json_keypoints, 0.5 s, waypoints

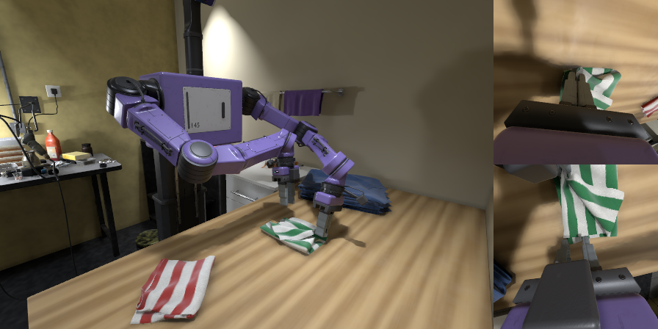R 390 140 903, 20 -11 -97, -8 -99 10, 26. L 530 126 849, -2 -27 -96, -8 -96 27, 6. Base. Camera 795 -481 1230, -68 69 -26, 71 70 1
{"right": {"points": [365.6, 153.4, 1019.7, 391.5, 162.9, 900.7, 387.9, 116.9, 905.3]}, "left": {"points": [533.1, 158.3, 964.2, 529.4, 113.2, 852.3, 531.5, 138.2, 845.2]}, "base": [0.0, 0.0, 0.000]}

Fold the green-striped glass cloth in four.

{"right": {"points": [361.5, 134.6, 1034.6, 387.9, 152.4, 916.6, 384.4, 106.2, 917.9]}, "left": {"points": [533.1, 158.5, 964.1, 529.4, 113.7, 852.1, 531.4, 137.8, 845.2]}}
